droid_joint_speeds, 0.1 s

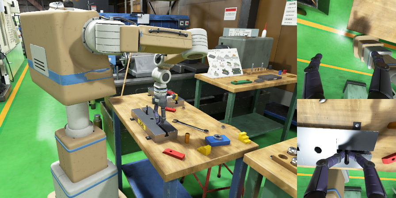R joints 88 29 -114 112 -66 -12 -82, 317 -211 61, 0 2 -100, -29 -96 -2, 4, tips 0 -10 145, 0 10 146. L joints 133 59 -129 118 -79 17 -127, 325 400 240, 0 0 -100, 0 -100 0, 126, tips 0 75 146, 0 -74 147. Torso joints 609. Base. Camera -330 -846 520, 63 69 -35, 75 -67 1

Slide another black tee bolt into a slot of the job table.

[0.01, -0.16, 0.03, -0.07, -0.08, 0.03, 0.12, 1.00, 0.000, -0.040, 0.020, 0.000, 0.060, 0.040, 0.00, 0.00, 0.00, 0.00, 0.00, 0.00, 0.00, 0.00, 0.000, 0.000, 0.000, 0.000, 0.000, 0.000, 0.001, 0.000, 0.000, 0.00]
